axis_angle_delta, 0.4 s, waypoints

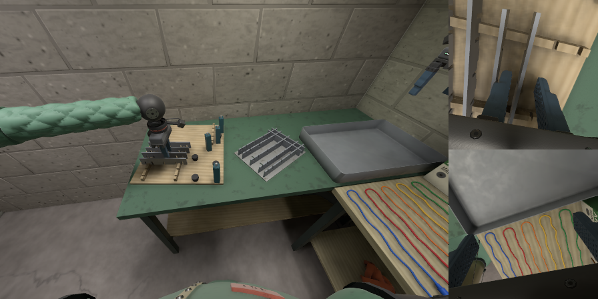R 623 -714 350, 0 0 -100, 0 -100 0, 110. L 617 226 100, 0 0 -100, -100 4 0, 28. Base. Head -2 43. Camera 142 -5 564, 72 -2 -69, -3 -100 0

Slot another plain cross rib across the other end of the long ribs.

right position: 0.0 -0.1 0.0; rotation: -0.82 0.54 -0.18 0.1
left position: -0.1 1.1 -0.2; rotation: 0.31 -0.08 0.95 0.3
base: 0.0 0.0 0.0
